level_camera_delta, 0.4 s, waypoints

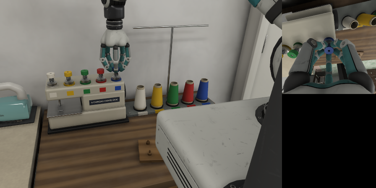R -92 297 844, 0 100 -1, 69 -1 -73, 25, tips 0 -20 146, 20 -7 147, 12 16 147, -13 16 146, -21 -7 146. Base. Camera 524, 1 44 90, 100 -2 0

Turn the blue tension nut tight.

R500500500500449500512t500495500i505498500m503505500r497504500l496499500 B500500500
